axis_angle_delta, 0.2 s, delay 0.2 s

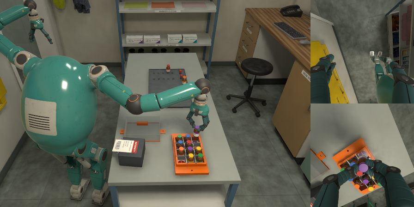R -69 -773 975, 0 0 -100, -26 -97 0, 13, tips 0 -15 145, 12 15 146, -12 15 146. L 376 355 1126, 0 0 -100, 0 -100 0, 126, tips 0 75 145, 12 -74 147, -12 -74 147. Base. Camera -953 -782 1772, 77 19 -61, 24 -97 0

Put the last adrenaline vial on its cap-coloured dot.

right position: 0.0 0.0 -4.4; rotation: -0.96 0.13 -0.27 1.5; gripper: 0.0; thumb: 0.0 1.1 -0.4; index: 0.0 -0.8 -0.3; middle: 0.0 -1.0 -0.4
left position: 0.0 0.0 0.0
base: 0.0 0.0 0.0
